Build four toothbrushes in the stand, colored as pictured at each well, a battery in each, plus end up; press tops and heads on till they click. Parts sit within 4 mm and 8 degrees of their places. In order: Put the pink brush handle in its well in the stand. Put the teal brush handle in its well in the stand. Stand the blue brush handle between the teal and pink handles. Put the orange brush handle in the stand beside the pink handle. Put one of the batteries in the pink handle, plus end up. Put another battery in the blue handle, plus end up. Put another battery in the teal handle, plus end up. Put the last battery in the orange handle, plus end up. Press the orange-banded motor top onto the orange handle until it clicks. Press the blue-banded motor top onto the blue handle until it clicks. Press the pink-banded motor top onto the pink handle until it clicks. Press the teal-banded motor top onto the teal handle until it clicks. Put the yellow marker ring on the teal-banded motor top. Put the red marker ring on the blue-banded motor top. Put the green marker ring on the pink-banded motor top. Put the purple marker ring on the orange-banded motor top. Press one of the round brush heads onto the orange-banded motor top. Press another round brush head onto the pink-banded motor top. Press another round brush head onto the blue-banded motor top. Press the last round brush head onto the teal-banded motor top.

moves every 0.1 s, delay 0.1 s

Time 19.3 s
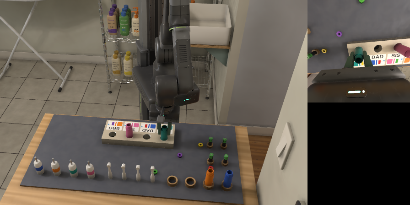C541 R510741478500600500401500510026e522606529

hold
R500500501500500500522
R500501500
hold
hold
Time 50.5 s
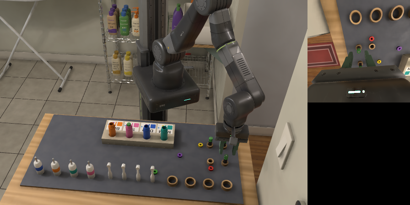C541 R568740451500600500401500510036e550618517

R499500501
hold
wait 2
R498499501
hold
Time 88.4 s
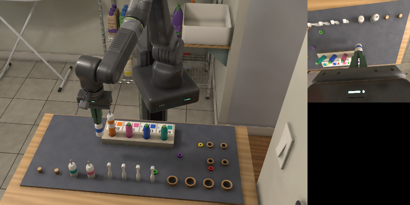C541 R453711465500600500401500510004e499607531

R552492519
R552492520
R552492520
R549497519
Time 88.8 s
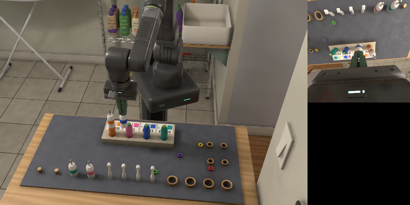C541 R475708473500600500401500510004e509601544

R543503516
R528509510
R514512505
R504509502
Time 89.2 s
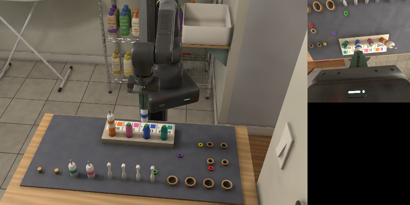C541 R493710479500600500401500510004e515598552

R501503501
hold
hold
R500504501
R501509502
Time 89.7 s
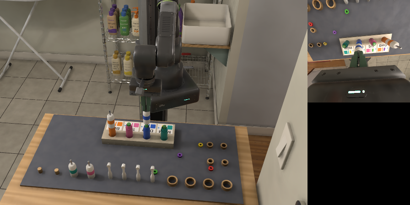C541 R493712480500600500401500510004e515599551

R501516502
R500520501
R500517501
R500511501
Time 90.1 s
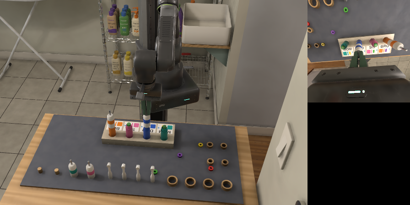C541 R493718480500600500401500510004e515600547

R501509501
R501511501
R501514501
R501517501
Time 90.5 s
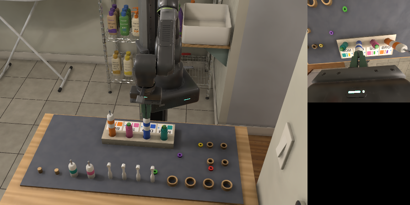C541 R493721480500600499401500510005e515600544

hold
R501515501
R501505501
R501496501
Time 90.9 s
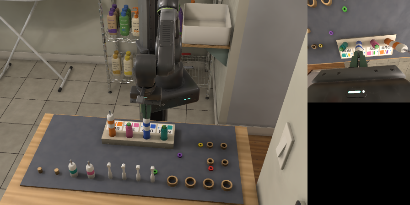C541 R493721480500600499401500510004e515600544

R501493501
R501493501
hold
hold
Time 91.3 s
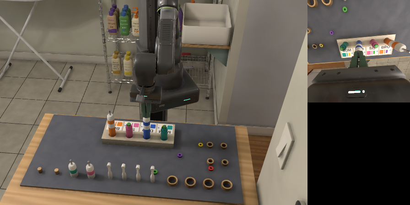C541 R493720480500600500401500510004e515600546

hold
R501503501500500500525
R501505501
R501504501
hold
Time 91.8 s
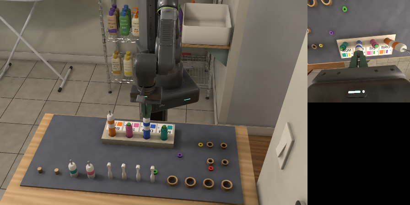C541 R493721480500600500401500510027e515600545

hold
R499499499
R496493492
R491488482
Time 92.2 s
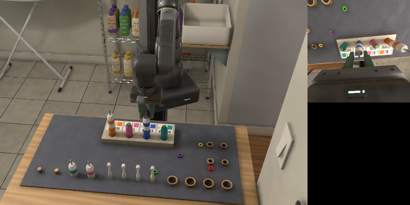C541 R493721480500600500401500510029e515600545

R479490472
R466495464
R458502462
R456508464
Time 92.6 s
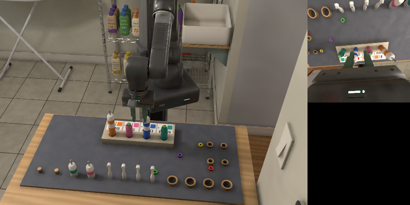C541 R485717469500600500401500510029e512603537

R456513467
R455515468
R454516469
R455516470
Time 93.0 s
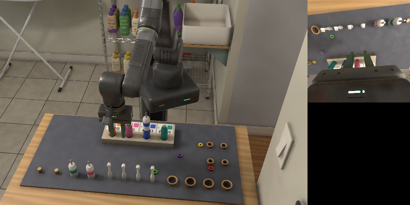C541 R466722454500600500401500510029e502611521

R458516472
R462515475
R472513481
R482509488
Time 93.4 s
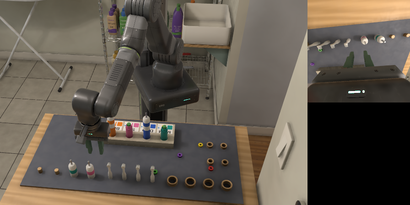C541 R447729441500600500401500510029e491623508

R492504495
hold
hold
hold
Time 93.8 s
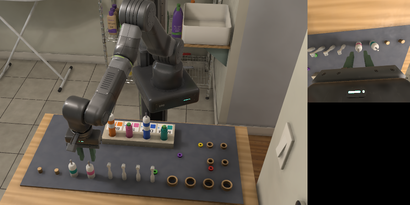C541 R442732438500600500401500510029e488627504

R501511501
R500522501
R500522501
R500513501
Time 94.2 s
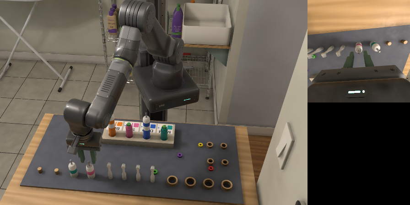C541 R442737438500600500401500510029e487629502

R501505502
hold
R501499501
hold
R501499501500500500470
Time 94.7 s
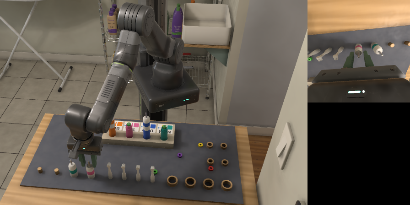C541 R442740438500600500401500510029e487630501

hold
hold
hold
hold
hold
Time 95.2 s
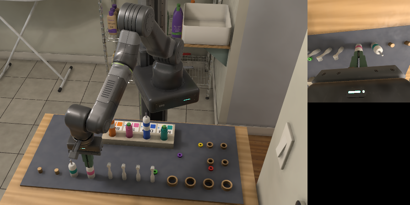C541 R442740438500600500401500510004e487630501

R500497501
R500489501
R501479502
R502467503
R505459507
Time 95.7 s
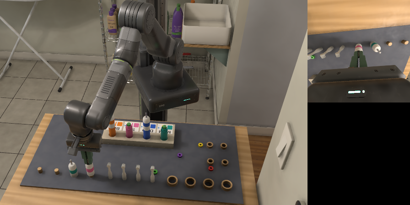C541 R442735438500600500401500510004e487629503

R514464518
R523474529
R528481537
R531484540
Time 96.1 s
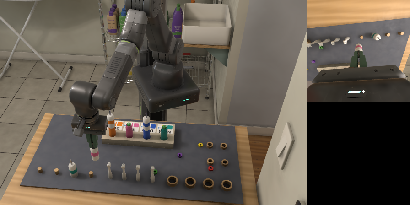C541 R449721446500600500401500510004e492619512

R531486542
R532487542
R532487541
R531486541
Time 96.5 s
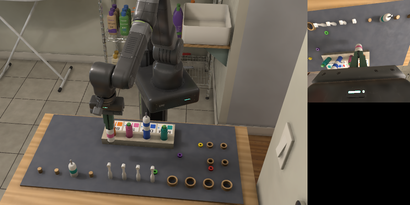C541 R462716464500600500401500510004e501608528

R529487538
R526489535
R520495525
R513499516
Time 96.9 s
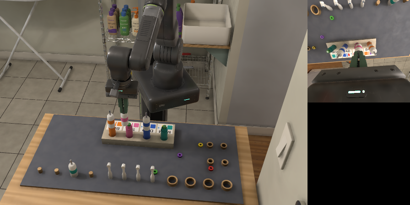C541 R474711480500600499401500510004e510600547

R506501507
hold
R501500501
hold
R500500501
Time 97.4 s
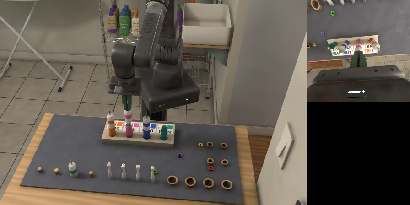C541 R476712481500600500401500510004e510599549

R500504501
R500509501
R501516501
R501519501
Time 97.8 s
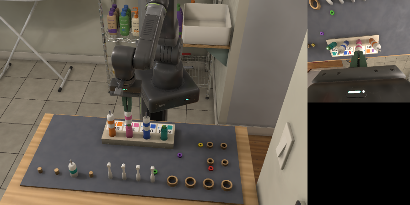C541 R476714482500600500401500510004e510600547

R501516501
R500511501
R500510501
R500511501
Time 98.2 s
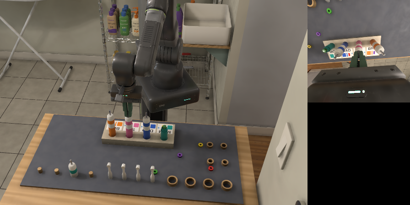C541 R476721482500600500401500510004e509601543

R501515501
R501517501
hold
R501515501
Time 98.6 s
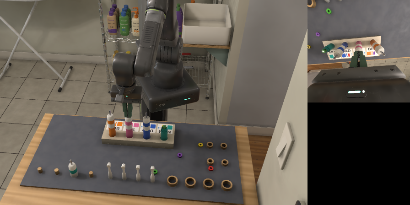C541 R476721482500600499401500510005e509601542

R501505501
R501495501
R501493501
R501493501
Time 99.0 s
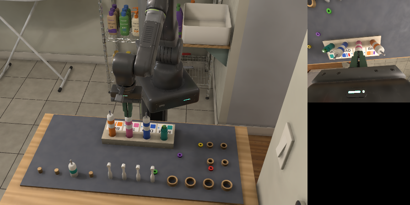C541 R476720482500600500401500510004e509601544

hold
hold
hold
R501503500500500500526
R501506501
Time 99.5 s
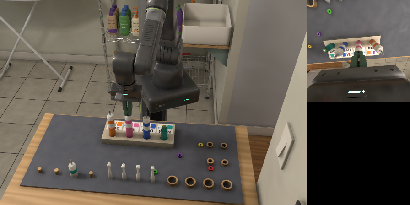C541 R476719482500600500401500510004e509601544

R500505501
hold
hold
R501499500
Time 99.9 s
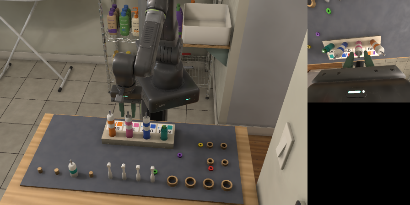C541 R476721482500600500401500510030e509601543

R499494494
R496488486
R486485476
R476488469
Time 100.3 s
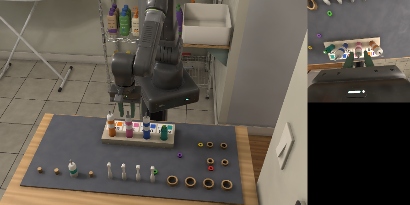C541 R475719479500600500401500510030e509601542

R467496466
R463505468
R461510471
R460512472500500500500
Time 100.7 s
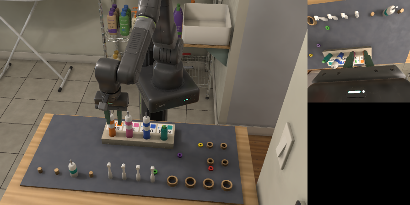C541 R460717463500600500401500510030e500608527

R460513472
R460513472
R460512473
R461512473
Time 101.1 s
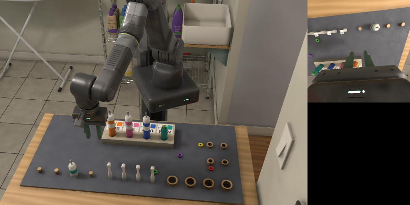C541 R445722453501600501401500510030e491616517

R464514476
R470515479
R479514486
R489512493
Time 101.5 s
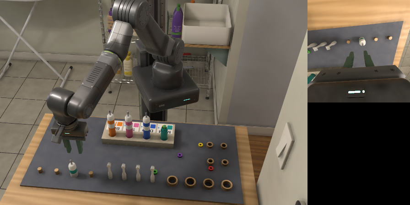C541 R429728442500600501401500510030e481628506

R496506498
hold
R501499501
hold
